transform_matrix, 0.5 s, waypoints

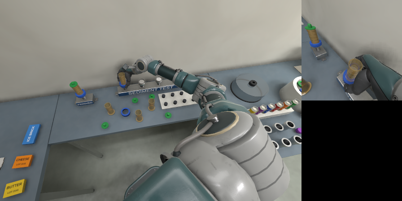R 618 -235 97, 0 43 -90, 100 1 1, 53, tips 15 10 124, 24 78 125, 7 78 125, -10 40 66, -21 39 60. Base. Head -38 58. Camera 108 -48 709, 42 -33 -85, -62 -78 0
matrix: -0.008 1.000 0.004 0.618 0.902 0.006 0.432 -0.235 0.432 0.007 -0.902 0.097; gripper: 0.053; thumb: 0.015 0.010 0.124; index: 0.024 0.078 0.125; middle: 0.007 0.078 0.125; ring: -0.010 0.040 0.066; little: -0.021 0.039 0.060
base: 0.000 0.000 0.000
head: -0.669 1.004

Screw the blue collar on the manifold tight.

matrix: 0.336 0.927 0.167 0.617 0.836 -0.375 0.400 -0.237 0.433 0.005 -0.901 0.096; gripper: 0.034; thumb: 0.015 0.014 0.125; index: 0.024 0.070 0.125; middle: 0.006 0.073 0.125
